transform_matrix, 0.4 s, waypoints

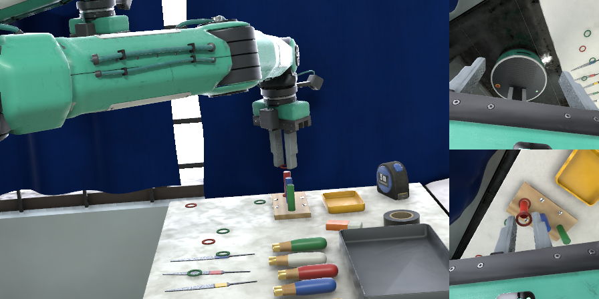R 822 -181 83, 4 0 -100, -18 -98 -1, 23. L 587 51 275, 0 0 -100, 0 -100 0, 110. Camera -387 -956 466, 77 59 -24, 59 -80 -8
right matrix: 0.984 -0.176 0.037 0.822 -0.176 -0.984 0.002 -0.181 0.036 -0.009 -0.999 0.083; gripper: 0.023
left matrix: 1.000 0.000 -0.002 0.587 0.000 -1.000 0.001 0.051 -0.002 -0.001 -1.000 0.275; gripper: 0.110

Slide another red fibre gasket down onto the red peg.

right matrix: 0.984 -0.176 0.039 0.823 -0.176 -0.984 0.001 -0.182 0.038 -0.008 -0.999 0.080; gripper: 0.020
left matrix: 1.000 0.000 -0.001 0.587 0.000 -1.000 0.001 0.051 -0.001 -0.001 -1.000 0.275
